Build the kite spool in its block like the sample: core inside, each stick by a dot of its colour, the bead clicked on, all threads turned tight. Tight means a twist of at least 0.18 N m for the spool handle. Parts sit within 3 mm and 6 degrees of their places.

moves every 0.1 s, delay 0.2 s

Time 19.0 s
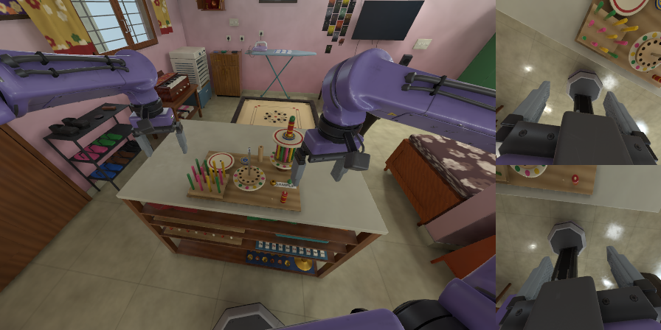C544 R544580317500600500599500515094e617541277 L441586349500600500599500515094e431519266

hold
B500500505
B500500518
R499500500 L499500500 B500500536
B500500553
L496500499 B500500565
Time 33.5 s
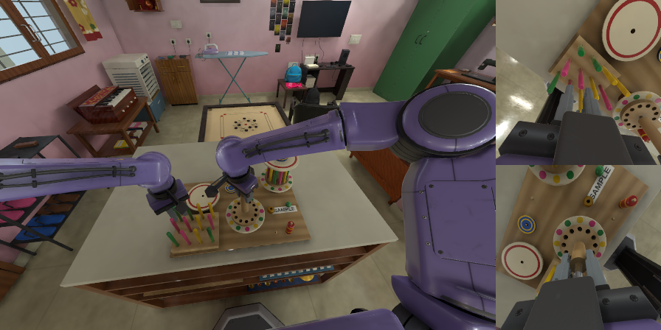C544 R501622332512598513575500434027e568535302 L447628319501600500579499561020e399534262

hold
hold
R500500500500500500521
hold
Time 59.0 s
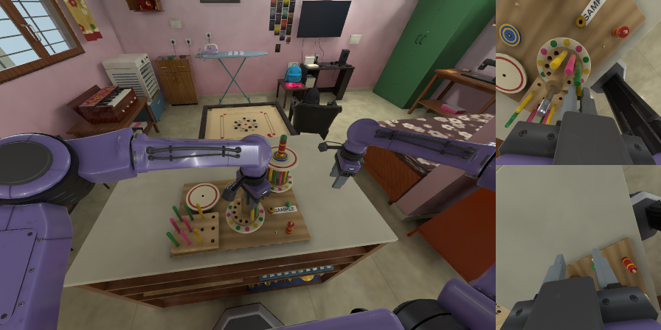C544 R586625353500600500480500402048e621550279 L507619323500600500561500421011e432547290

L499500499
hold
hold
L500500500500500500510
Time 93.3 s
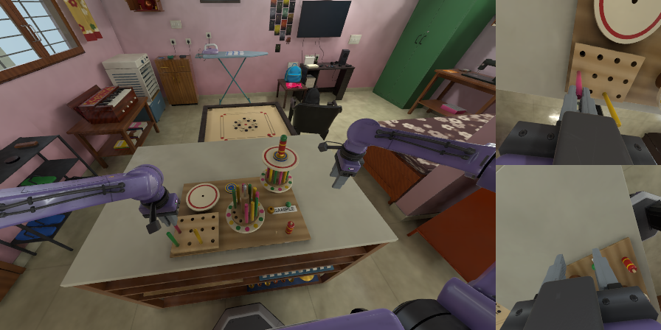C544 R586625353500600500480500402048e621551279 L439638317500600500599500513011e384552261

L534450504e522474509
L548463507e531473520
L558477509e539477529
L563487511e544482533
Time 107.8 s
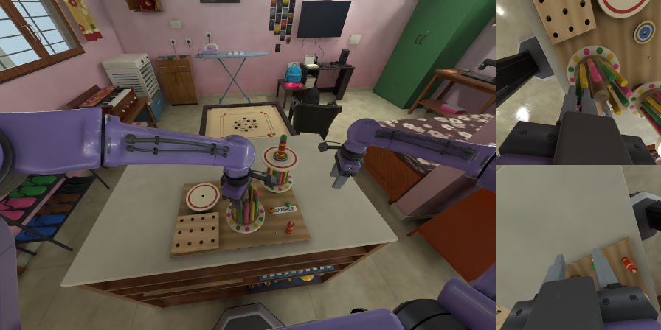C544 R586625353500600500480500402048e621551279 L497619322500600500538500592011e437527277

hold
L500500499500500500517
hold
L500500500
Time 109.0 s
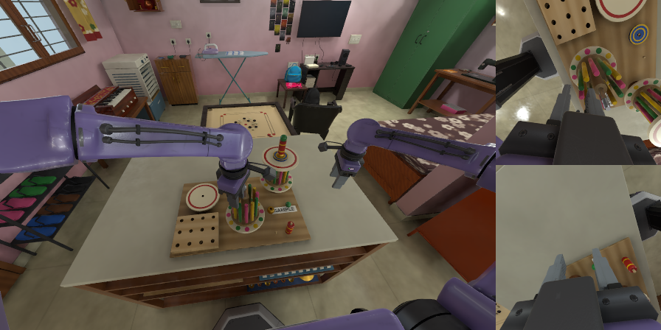C544 R586626353500600500480500402048e621551279 L494609320500600500538500592028e433524273

L443512488e456502481
L443520496502502499500e456508485
L449523503506505498500e455513486
L456524509511509496500
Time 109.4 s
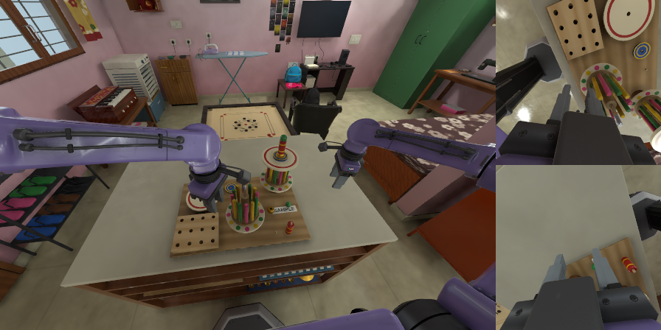C544 R586625353500600500480500402048e621551280 L478608315500600500538499592028e420522265

L462523513514511494500
L466522516515512492500
L468522518515513491500
L469522520515513490500
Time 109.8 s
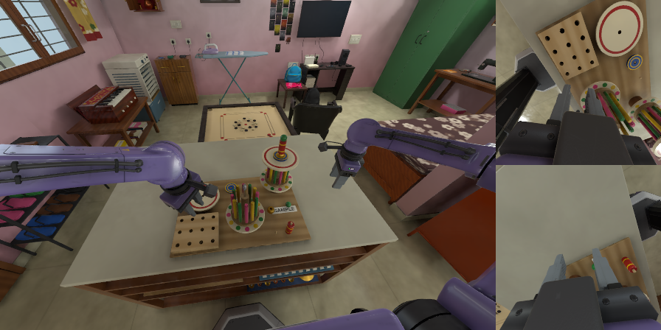C544 R586625353499600500480500402048e621551279 L462616318507599513547485587028e404527259

L471523522515513490500e456543483
L473522524515512489500e459548484
L475522525514512489500
L476522526513512488500
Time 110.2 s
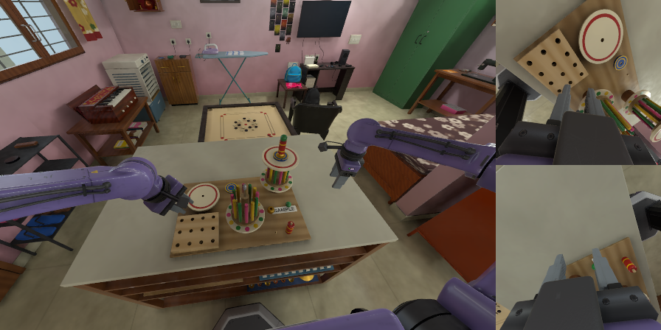C544 R586625353500600500480500402048e621551279 L452624325522593528557464574028e388539254

L477523527513512488500
L479524528513512487500
L481524529513512487500
L482525529512513486500
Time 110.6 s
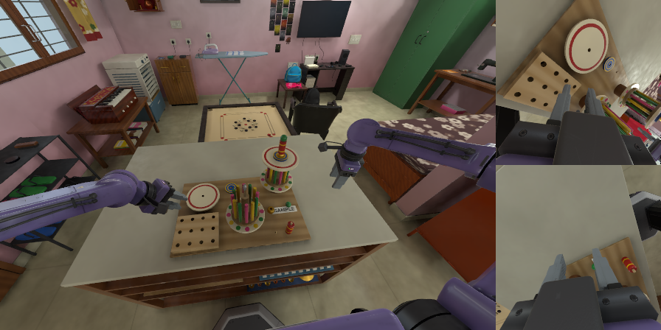C544 R586626353500600500480500402048e621551279 L443632335540583538560445558028e377556249

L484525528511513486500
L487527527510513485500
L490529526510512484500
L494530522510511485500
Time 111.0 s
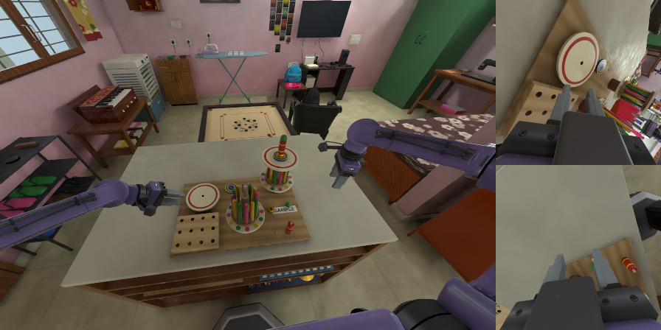C544 R586625353500600500480500402048e621551279 L437641344559570541557428540028e374570250

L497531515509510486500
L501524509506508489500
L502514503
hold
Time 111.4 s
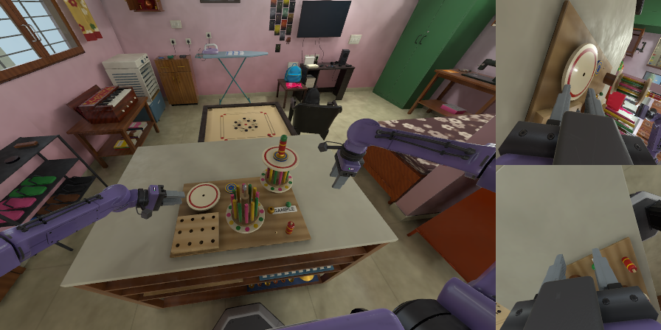C544 R586626353500600500480500402048e622551279 L434652351575554538548416524028e376584256

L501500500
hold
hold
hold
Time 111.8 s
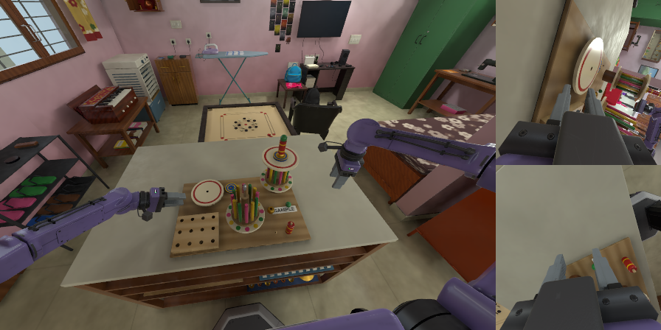C544 R586626353500600500480500402048e621551279 L434655352578550537545414522028e378588258

hold
L499488500
L499479503500501500500
L502481514501505500500
L507495524500510500500
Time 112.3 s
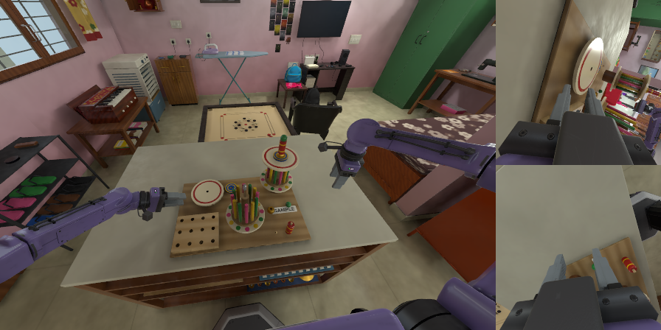C544 R586626353500600500480500402048e621551279 L435654352578550537545414522028e378588258

L510511527500512500500
L510519521500510500500
L506517511500506500500
hold
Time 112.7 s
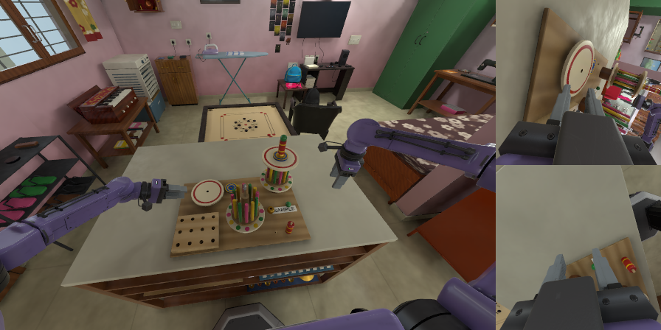C544 R586625353500600500480500402048e621551280 L436650359581550530547414517028e382588267

hold
hold
hold
L501507501500501500500
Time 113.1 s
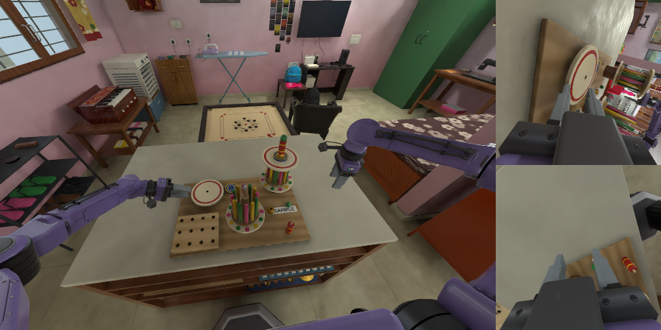C544 R586625353500600500480500402048e621551279 L437655361583550525548413515028e387591272

L502513501e505511503
L503516501
L503512501
L505507502
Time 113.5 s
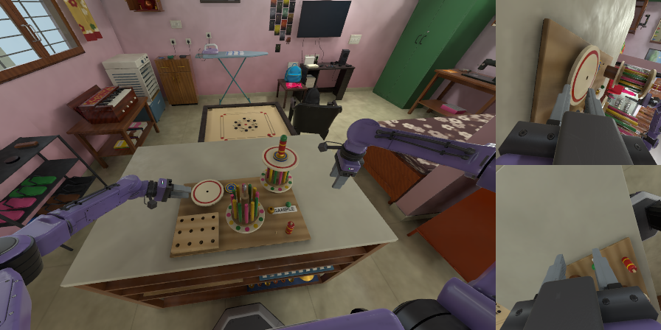C544 R586626353500600500480500402048e621551279 L438657361583550525548414514028e388592272

L509503502
L514501503
L517500504
L518500505
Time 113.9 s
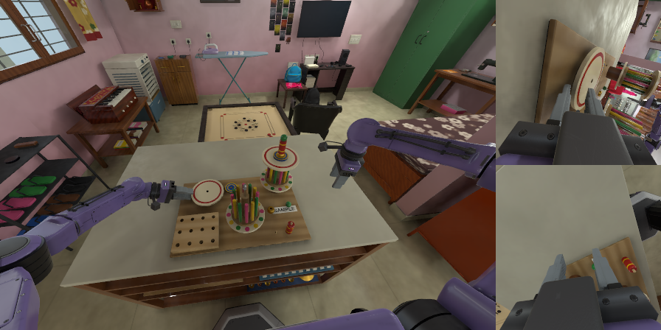C544 R586625353500600500480500402048e621551279 L440660362583550525548413514028e389595273

L518500506
L516500505
L514500504
L512499503
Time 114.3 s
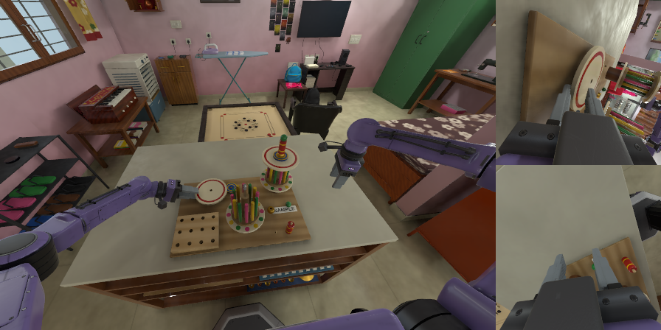C544 R586625353500600500480500402048e621551279 L446660364583550525548413514028e391595275

L511499503501500499500
L507495502502500492500
L504490501504500485500
L500487500506500480500
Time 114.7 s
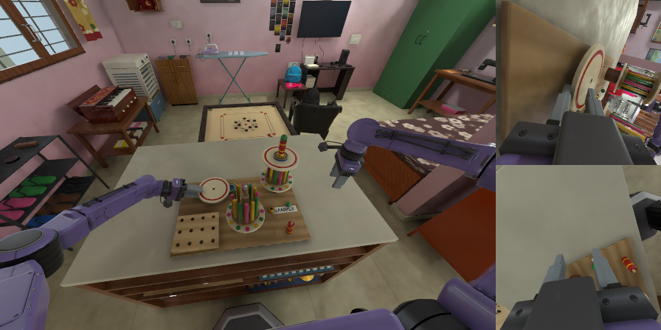C544 R586625353500600500480500402048e622551279 L450660365583550525548413514028e393595277

L499486500507500479500
L498491499505500485500
hold
L500498500
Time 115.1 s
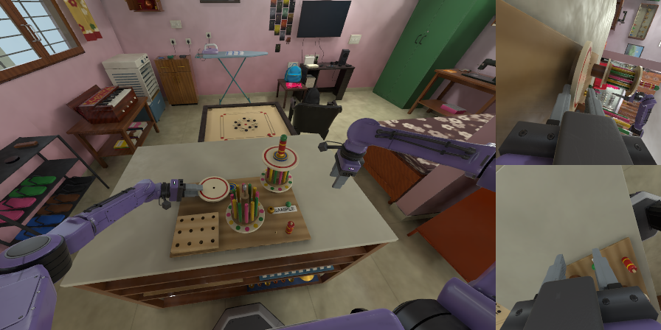C544 R586625353500600500480500402048e621551279 L451656365591531527530405509028e394601276

L501499500
hold
hold
L500500500500500500472
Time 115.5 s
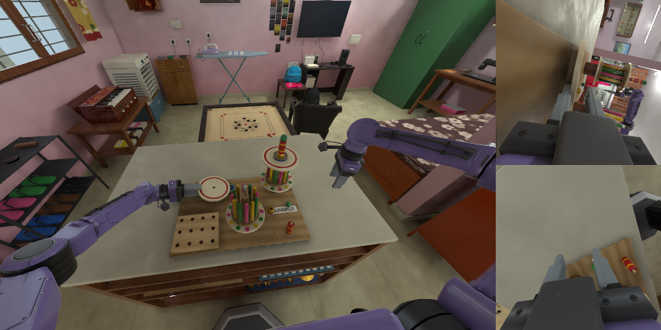C544 R586625353500600500480500402048e621551279 L450655365593524528523403507028e394603275

hold
hold
hold
L500498500
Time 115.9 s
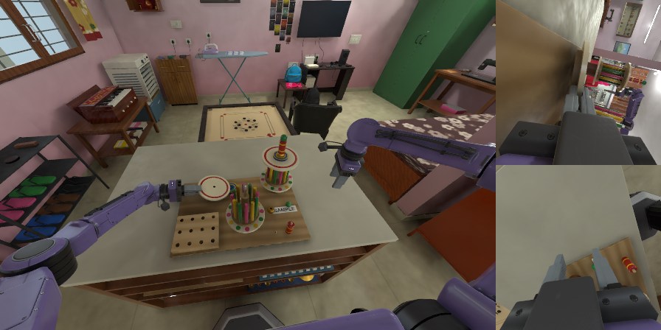C544 R586625353500600500480500402048e621551279 L451655365593524528523403507008e394603275

L502485499500500499500
L504469497500500498500
L511452493502500495500
L516444487502500493500e478483482
L521442482503500492500
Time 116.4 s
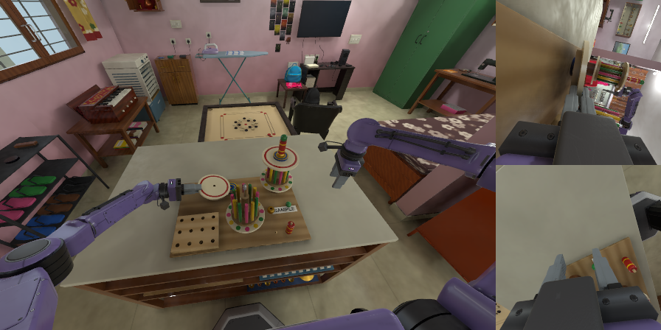C544 R586625353500600500480500402048e621551279 L451650365593523528522403507008e392601274

L522442479502500492500
L521443477503500492500
L521444475502500492500
L521446472503500492500
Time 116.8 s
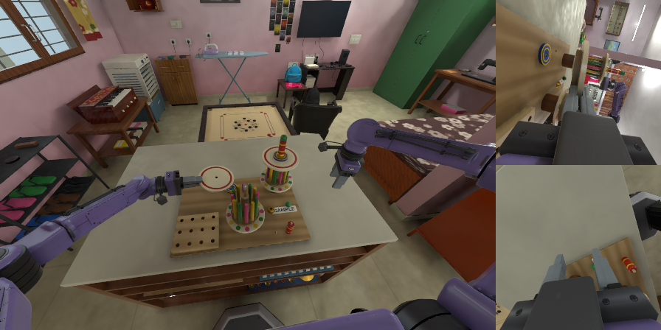C544 R586625353500600500480500402048e621551279 L458631360594515529515401504008e385595267

L523448470502500492500
L524451466502500492500
L527455464502500494500
L531462461
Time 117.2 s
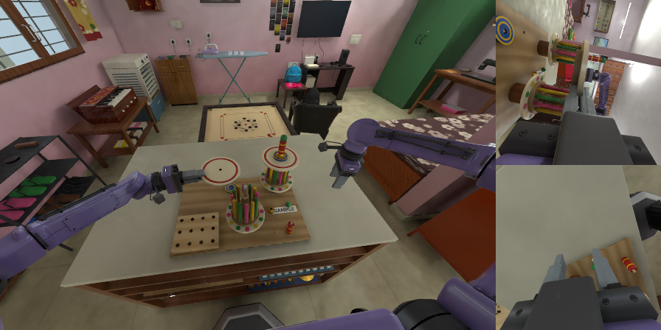C544 R586625353500600500480500402048e621551279 L465612350595506530506400502008e379589260

L534470460501501498500e493495485
L537481460e496500490
L536492463
L529504472
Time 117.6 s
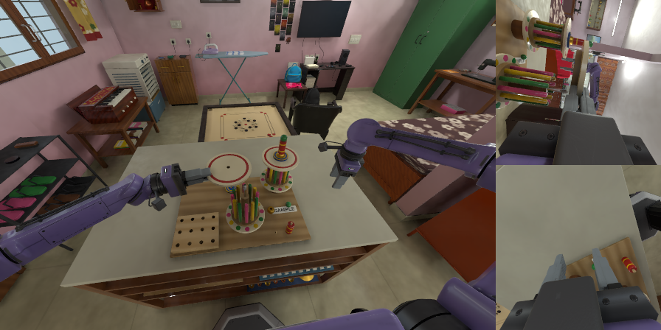C544 R586625353500600500480500402048e621551279 L476598338595501530501400500008e375586253

L519512482
L509512491
hold
hold
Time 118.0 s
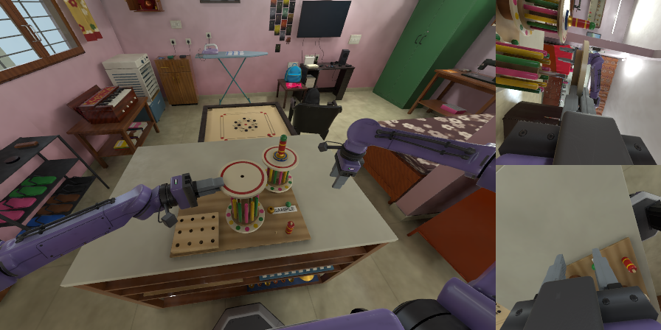C544 R586625353500600500480500402048e621551279 L486598327595500530500400500008e375588252

hold
hold
L500501500
L500503500
L500505500
